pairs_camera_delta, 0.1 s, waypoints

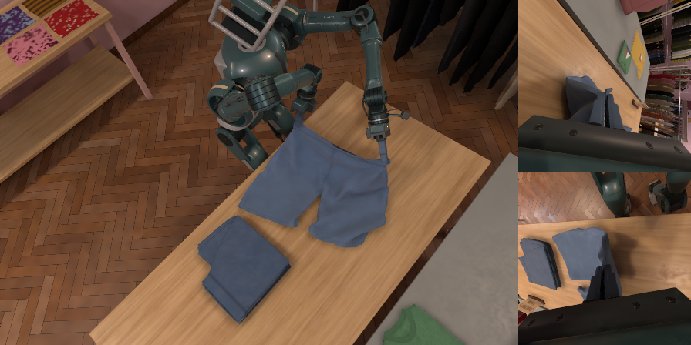R 150 -186 1370, -12 69 72, 54 -56 63, 4. L 430 -49 1247, 18 98 11, -47 18 -87, 4. Base. Camera 2135, -12 -48 -87

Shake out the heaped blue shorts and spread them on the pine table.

R: position x=+6 y=-4 z=+13 rotation rx=+0.0 ry=-0.2 rz=-0.2 grip=+2 | L: position x=+6 y=-4 z=+13 rotation rx=-0.2 ry=-0.1 rz=-0.5 grip=-4 | base forward=+0 left=+0 turn_left=+0.0
